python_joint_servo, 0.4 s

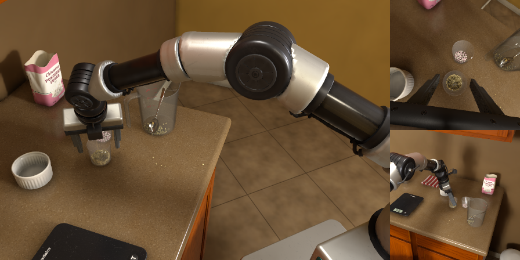R joints -42 62 4 56 -28 52 71, 591 443 55, 37 -7 -93, -19 -98 0, 82. Torso joints 286. Camera -127 546 728, 66 -35 -66, -43 -90 5
arm.servo_j([-0.742, 1.088, 0.075, 0.982, -0.486, 0.905, 1.236])
arm.gripper.move(0.082)
torso.move(0.286)

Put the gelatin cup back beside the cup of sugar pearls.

arm.servo_j([-0.745, 1.049, 0.078, 0.998, -0.481, 0.928, 1.231])
